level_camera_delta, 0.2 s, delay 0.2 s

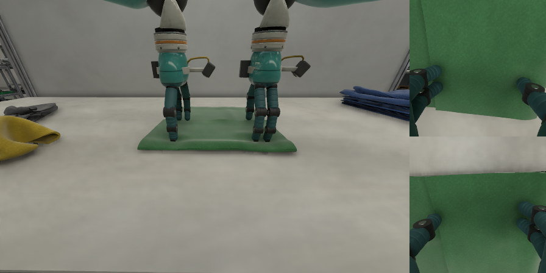R 118 117 328, 1 100 7, -4 7 -100, 96, tips 0 -55 146, 12 58 146, -12 58 146. L -62 119 332, 1 100 7, -5 7 -100, 94, tips 0 59 145, 12 -53 147, -12 -53 146. Base. Head 0 25. Camera 943, 0 42 91, 100 0 0

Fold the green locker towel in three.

R501502504501500500505t500497500i500502500m500502500 L500501504500500500508t500504500i500496500m500496500 B500500500 E500500
